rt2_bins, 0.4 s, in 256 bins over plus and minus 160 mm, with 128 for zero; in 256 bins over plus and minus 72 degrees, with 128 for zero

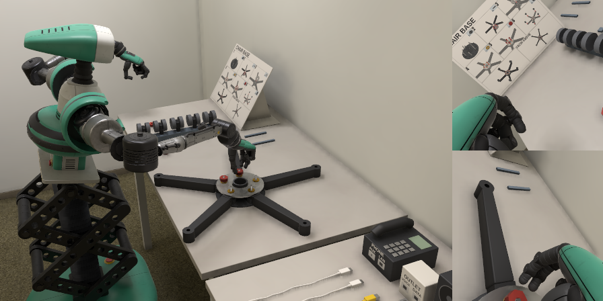R 539 -292 74, 1 -1 -100, 84 54 0, 35, tips 15 21 124, 24 71 125, 6 71 125, -10 40 66, -21 39 59. L 356 462 182, 1 1 -100, -97 26 -1, 21, tips 17 -22 107, 17 -72 108, 7 -44 75, -9 -40 66, -22 -39 60. Base. Camera -54 -1736 954, 31 83 -46, 93 -37 -3

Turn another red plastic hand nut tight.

0 128 128 122 127 128 197 162 128 128 128 128 128 128 128 128 128 128 128 128 128 128 128 128 128 128 128 128 128 199 128 128 128 128 128 128 128 128 128 128 128 128 128 128 128 128 128 128
